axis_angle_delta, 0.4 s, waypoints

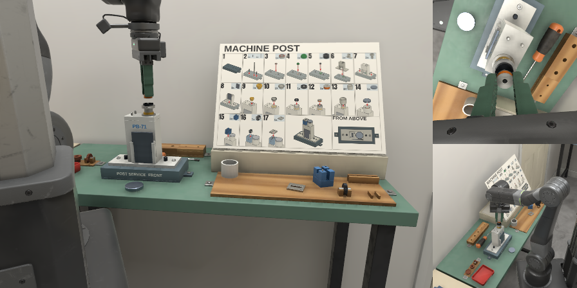R 265 -249 215, 5 0 -100, 100 -3 5, 18. Camera -490 -96 303, 88 -39 -28, -40 -91 -1

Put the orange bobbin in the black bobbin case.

position: -0.1 0.1 -1.0; rotation: -0.03 -1.00 0.01 3.3; gripper: 0.9
